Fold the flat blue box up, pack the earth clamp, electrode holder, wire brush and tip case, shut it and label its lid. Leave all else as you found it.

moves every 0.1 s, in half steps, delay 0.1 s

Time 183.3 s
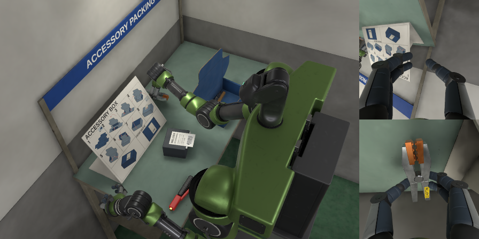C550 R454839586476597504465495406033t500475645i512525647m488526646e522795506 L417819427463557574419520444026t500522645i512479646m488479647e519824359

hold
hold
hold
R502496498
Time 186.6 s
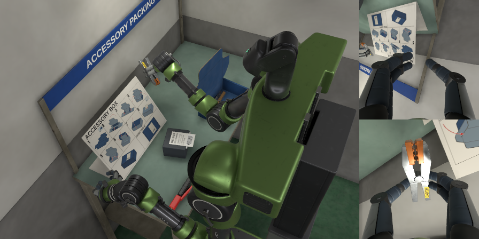C550 R454796577439564546424469443033t500475645i512525647m488526646e535786488 L417793427463557574419520444026t500522645i512479646m488479647e519798359

R509492377485548570500
R514508360475546569500
R520522349468544565500
R531536347458542559500
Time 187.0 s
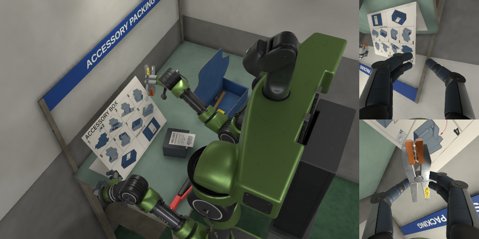C550 R456796555432544558432433470033t500475645i512525647m488526646e547795473 L417793426463557574419520444026t500522645i512479646m488479647e519798359

R542544349451540554500
R557550358446542549500
R569554368443546542500
R582552385440550536500
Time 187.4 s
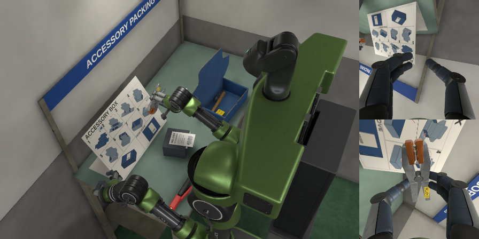C550 R465804531434542563453412509033t500475645i512525647m488526646e564798461 L417793426463557574419520444026t500522645i512479646m488479647e519798360

R591548403439554531500
R597540427442558528500
R599534447445564524500
R599524470447568521500
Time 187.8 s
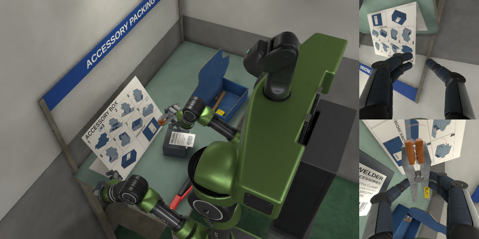C550 R481811517449554567479417551033t500475645i512525647m488526646e578798453 L417793426463557574419520444026t500522645i512479646m488479647e519798360

R598514486452570519500
R597504504456574518500
R594498518462576517500
R592490529466578518500
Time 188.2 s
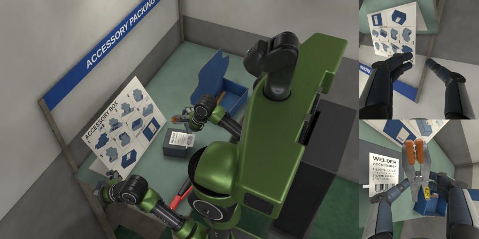C550 R498814517471568567516434574033t500475645i512525647m488526646e584797448 L417793426463557574419520444026t500522645i512479646m488479647e519798360

R592486540470580519500
R590482549474580520500t500522493i500480493
R591480556478582520500
R592478562480582521500
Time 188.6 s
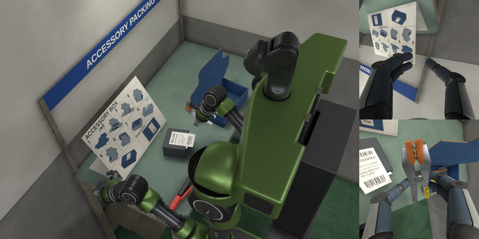C550 R514811525494578562557451566033t500474645i512524647m488525646e581797446 L417793426463557574419520444026t500522645i512479646m488479647e519798360

R594478564482584521500
R597478569484584521500
R601478572488584522500
R606480575488582522500
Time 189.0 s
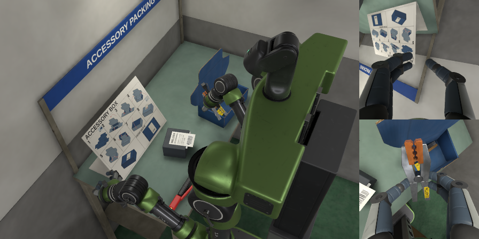C550 R531808537513585551588467534033t500474645i512524647m488525646e575798448 L417793426463557574419520444026t500522645i512479646m488479647e519798360

R608482575490582522500
R612486576487582524500
R612494578487582526500
R607504581483580527500
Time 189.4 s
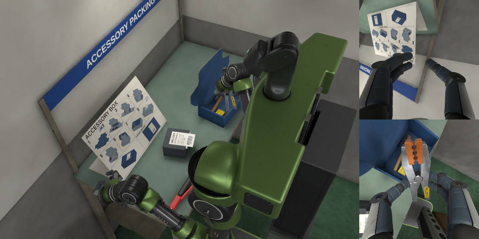C550 R550806550521591535598482489033t500474645i512524647m488525646e570799457 L417793426463557574419520444026t500522645i512479646m488479647e519798360

R596518583476576530500
R568540584465568534500
R530562579456556541500
R476580565445540543500
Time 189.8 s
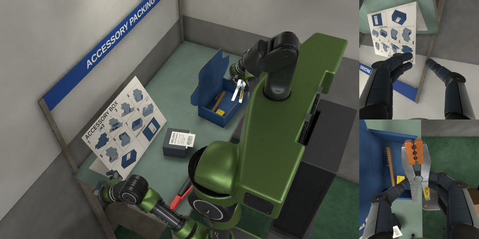C550 R562813564511599508587494451033t500474645i512524647m488525646e570797475 L417793427463557574419520444026t500522645i512479646m488479647e519798360

R434592549441526544500
R418604536448514537500
R427616531460506527500
R454624530
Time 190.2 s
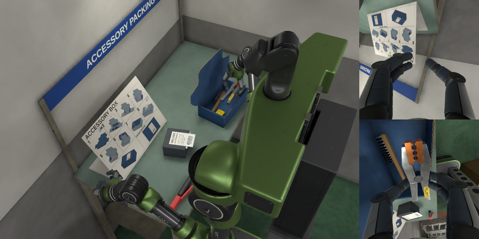C550 R550831571488596476582495443033t500474645i512524647m488525646e570793490 L417793427463557574419519444026t500522645i512479646m488479647e519798360

R478624530
R496606524500498502500
R502582513
R503546505
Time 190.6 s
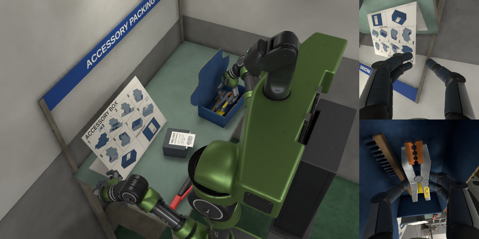C550 R547850576486595471582495443033t500474645i512524647m488525646e570790496 L417793427463557574419519444026t500522645i512479646m488479647e519798360

hold
R500504498
hold
hold
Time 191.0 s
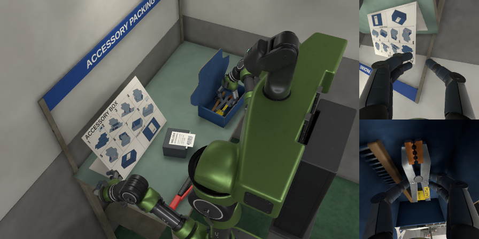C550 R548853576486595472582495443033t500474645i512524647m488525646e570790496 L417793427463557574419520444026t500522645i512479646m488479647e519798360

hold
Rt500512497i500490497m500490497 L539522507484514499500t500509500i500491500m500491500
R501492496t500501500i500499500m500500501 L580546517468528498500t500517500i500483500m500483500
R499460492t500499500i500501500m500501500 L610564522457540500500t500522500i500478500m500478500
R499422486t500498500i500503500m500503500 L618568524453546499500i500484500
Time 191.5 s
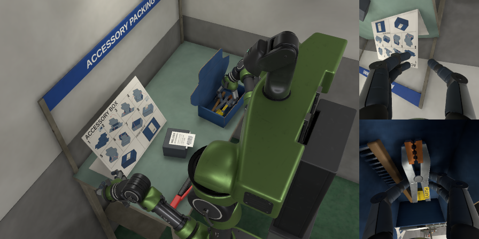C550 R547853576486595472582495443036t500473646i512525647m488526647e570791496 L425798429470565570414514450048t500533646i512468646m488468647e523798357

R499390473507502497500t500497500i500504500m500503500 L618570524453550501500
R498378457515502495500t500493500i500508500m500507500 L617570526451552501500
R491390439533500488500 L615570526451554503500
R482406421548496481500 L615568526453558503500
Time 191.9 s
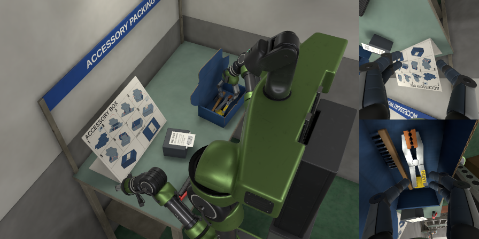C550 R547835572488597478582497443046t500468646i512531647m488531647e569794486 L445811434488583554403502475072t500545645i512456646m488456647e525797351

R464426398555488476500 L613566525453560503500
R449438379554482473500 L611566525454562506500
R430450373548472474500 L609564526456562508500
R412460380543464475500 L607564526456562508500
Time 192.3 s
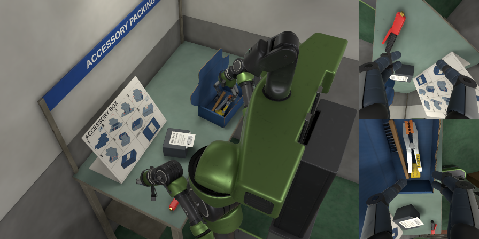C550 R541822555502600509586503449051t500466646i512534647m488534647e569799459 L465823438501596529401497511073t500546645i512456646m488456647e522797348

R390474402539456479500 L605560528457562510500
R374486424535450478500 L597556524459558511500
R362498444532448480500 L568540517472542507500
R356504455532448480500 L537520509
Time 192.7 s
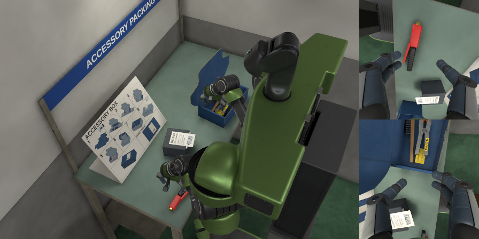C550 R522818539510594533596499473052t500465646i512534647m488534647e576798448 L483833442500600504411498546073t500546645i512456646m488456647e517798351

R353508460534450482500
R361508462534456484500
R402506471524468490500
R448502484
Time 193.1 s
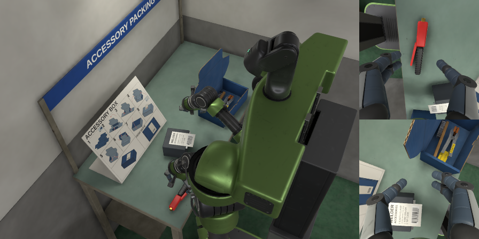C550 R498819533508584554600491500052t500465646i512534647m488534647e576798453 L485835443500600500414500551073t500546645i512456646m488456647e517798351

hold
hold
hold
hold
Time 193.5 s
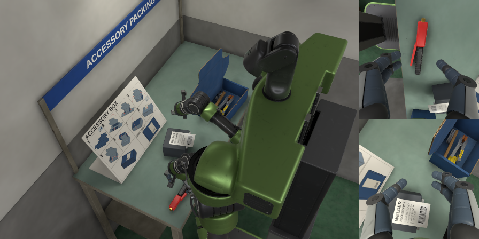C550 R494819532506582557599490504052t500465646i512534647m488534647e575798454 L485835443500600500414500551073t500546645i512456646m488456647e517798351

R500500498
L500506498t500496500i500504500m500504500
L502536498500504502500t500495500i500505500m500505500
L505570497500506502500t500495500i500505500m500505500
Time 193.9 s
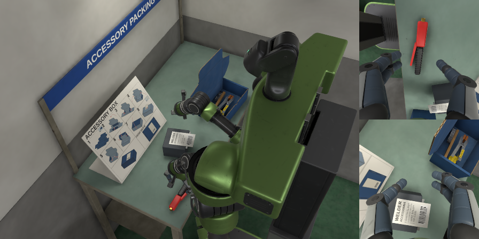C550 R494819532506582557599490504052t500465646i512534647m488534647e575798454 L485837443500600500414500551068t500543645i512458646m488458647e517798351

L505586497500508500500t500495500i500505500m500505500
L505584497t500495500i500505500m500505500
L502574498t500495500i500505500m500505500
L502562498t500495500i500505500m500505500
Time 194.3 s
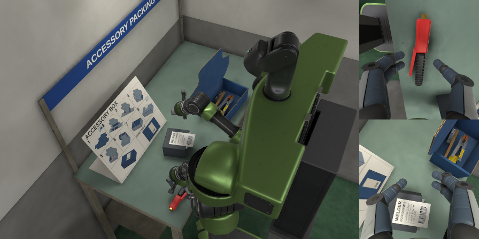C550 R494819532506582557599490504052t500465646i512534647m488534647e575798454 L486851443500600500416500554056t500537645i512464646m488464647e518798349

L502540498t500495500i500505500m500505500
Lt500495500i500505500m500505500
Lt500495500i500505500m500505500
Lt500495500i500505500m500505500
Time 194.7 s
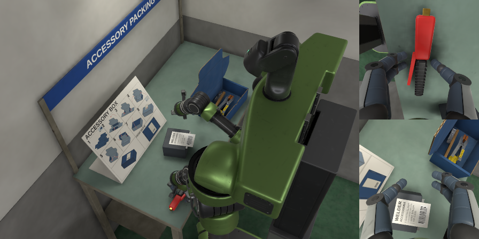C550 R494819532506582557599490504052t500465646i512534647m488534647e575798454 L486856443500600500416500554046t500532646i512469647m488468647e518798349

Lt500495500i500505500m500505500
Lt500495500i500505500m500505500
Lt500495500i500505500m500505500
Lt500495500i500505500m500505500
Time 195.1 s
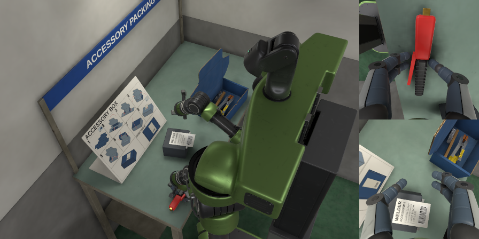C550 R494819532506582557599490504052t500465646i512534647m488534647e575798454 L486856443500600500416500554036t500527646i512475646m488473647e518798349

Lt500495500i500505500m500505500
Lt500495500i500505500m500505500
Lt500494500i500505500m500505500
Lt500495498i500503499m500503499
Lt500486495i500509497m500510497
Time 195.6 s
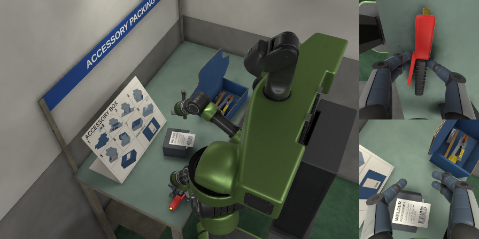C550 R494819532506582557599490504052t500465646i512534647m488534647e575798454 L486856443500600501416500554029t500524646i512479647m488476647e518798349

Lt500478491i500515494m500516494
Lt500477490i500518493m500519493
Li500518493
L500494498
L500486498
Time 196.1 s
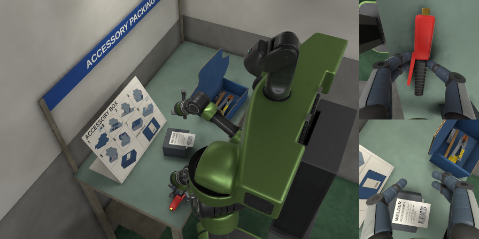C550 R494819532506582557599490504052t500465646i512534647m488534647e575798454 L486856443500600500416500554026t500521645i512479646m488477646e518798349

L500474498
L500462498
L502446498
R502498498 L502430500
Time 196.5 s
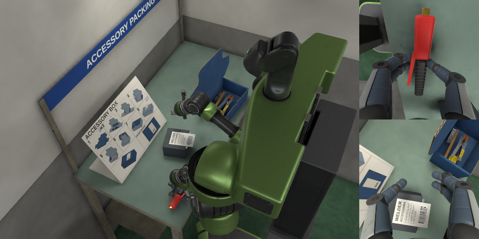C550 R494819532506582557599490504052t500465646i512534647m488534647e575798454 L486851443500600500416500554026t500521645i512479646m488477646e518798348

L502420500
L502422500
L500444498
L500470498
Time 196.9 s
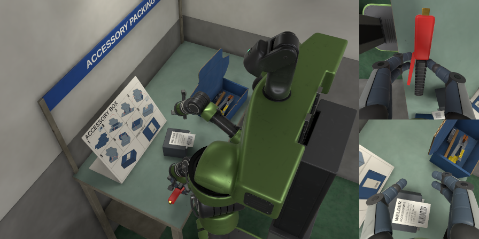C550 R494819532506582557599490504052t500465646i512534647m488534647e575798454 L486838443500600500416500554026t500521645i512479646m488477646e517798350

hold
L502496498
hold
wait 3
L502500500
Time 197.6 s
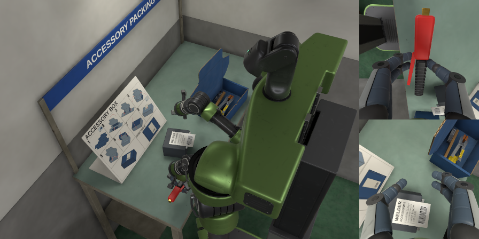C550 R494819532506582557599490504052t500465646i512534647m488534647e575798453 L486837443500600500416500554026t500521645i512479646m488477646e517798350

hold
hold
hold
R543498475 L457484523500496502500
R578498453 L410470544499492504500
